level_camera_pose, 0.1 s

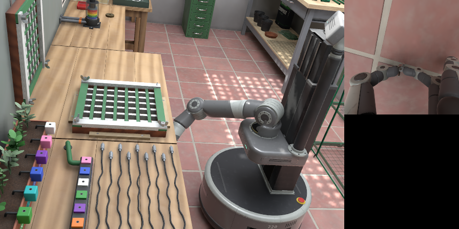R 58 1572 1498, -4 100 -1, -93 -4 -37, 9, tips 0 -19 157, 30 114 166, 0 13 160, -30 108 169. Base. Camera 1600, 7 54 84, 99 -13 0
R515893625496600499407496463009t500500500i500500500m500500500r500500500 B500500500

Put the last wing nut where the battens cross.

R518886624497600499409496459000t500502499i500501499m500497498r500499500
